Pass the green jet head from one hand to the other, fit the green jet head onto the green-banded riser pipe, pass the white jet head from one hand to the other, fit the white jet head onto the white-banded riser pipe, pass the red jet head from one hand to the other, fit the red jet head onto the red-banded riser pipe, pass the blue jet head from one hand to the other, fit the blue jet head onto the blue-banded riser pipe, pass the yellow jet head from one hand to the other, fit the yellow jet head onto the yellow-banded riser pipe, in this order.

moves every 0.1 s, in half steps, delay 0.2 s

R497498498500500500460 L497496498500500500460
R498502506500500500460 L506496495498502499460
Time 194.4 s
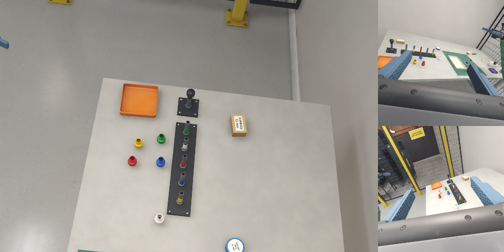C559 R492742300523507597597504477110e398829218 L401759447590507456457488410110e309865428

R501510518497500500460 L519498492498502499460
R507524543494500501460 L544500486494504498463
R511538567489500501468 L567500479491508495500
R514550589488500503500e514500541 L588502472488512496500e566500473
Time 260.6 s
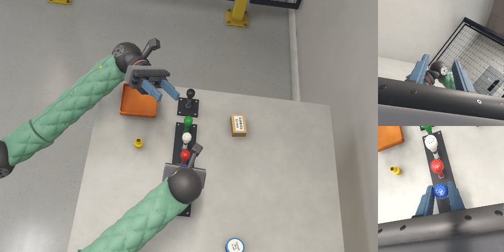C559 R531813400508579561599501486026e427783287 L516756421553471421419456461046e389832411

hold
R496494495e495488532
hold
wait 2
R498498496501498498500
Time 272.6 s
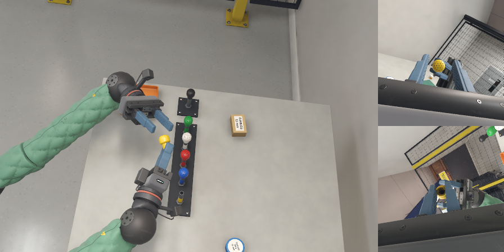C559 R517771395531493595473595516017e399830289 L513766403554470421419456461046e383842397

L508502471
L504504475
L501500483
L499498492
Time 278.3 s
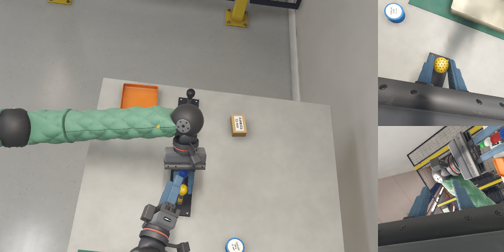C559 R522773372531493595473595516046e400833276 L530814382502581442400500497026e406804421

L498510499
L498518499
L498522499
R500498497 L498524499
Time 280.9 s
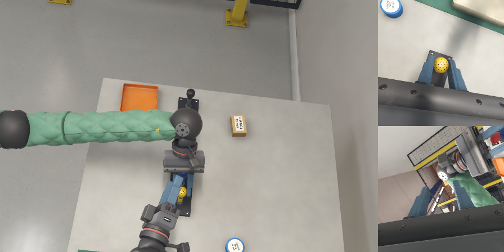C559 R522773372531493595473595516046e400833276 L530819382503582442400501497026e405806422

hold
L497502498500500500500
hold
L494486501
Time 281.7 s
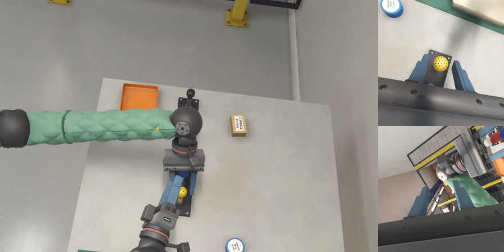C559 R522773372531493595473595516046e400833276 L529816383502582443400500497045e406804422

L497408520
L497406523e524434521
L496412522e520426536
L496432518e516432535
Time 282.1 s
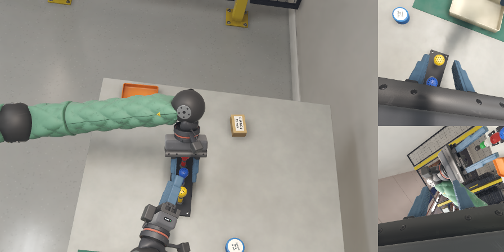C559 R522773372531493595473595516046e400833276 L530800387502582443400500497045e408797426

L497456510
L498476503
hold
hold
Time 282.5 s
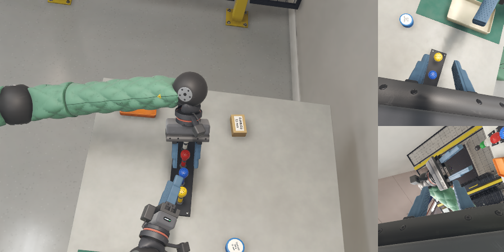C559 R522773372531493595473595516046e400833276 L529790390502582443400500497045e409788432

hold
hold
hold
hold
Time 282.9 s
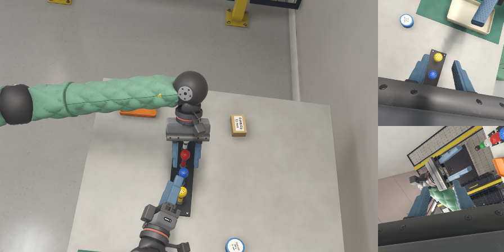C559 R522773372531493595473595516046e400833276 L529790390502582443400500497045e409788432

hold
hold
hold
hold
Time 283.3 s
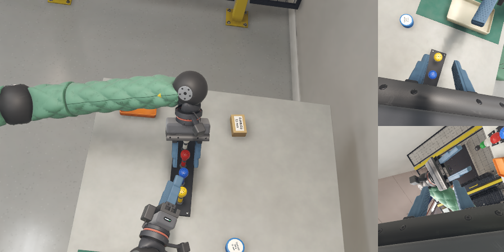C559 R522773372531493595473595516046e400833276 L529790390502582443400500497045e409788432

done
